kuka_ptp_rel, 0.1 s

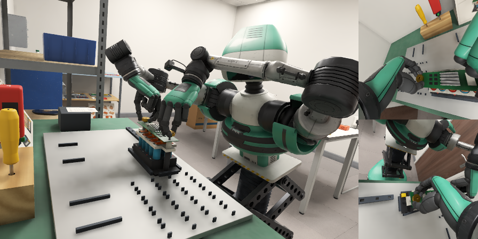R joints 117 27 -80 72 132 -109 -87, 509 -81 128, 1 -2 -100, -82 58 -2, 17, tips 14 29 125, 24 60 125, 6 61 125, -10 43 56, -22 41 51. L joints 139 35 -95 113 82 -100 101, 510 82 135, 0 0 -100, -89 -46 0, 18, tips 15 -31 124, 23 -63 125, 6 -65 125, -10 -43 56, -22 -42 51. Torso joints 122. Base. Camera 821 587 313, -54 -81 -24, -84 52 13

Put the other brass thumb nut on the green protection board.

R: GRIP(2.2)
L: PTP_REL {A1 -0.09, A2 -0.03, A3 -0.05, A4 0.05, A5 -0.09, A6 0.05, A7 0.10}
L: GRIP(2.8)
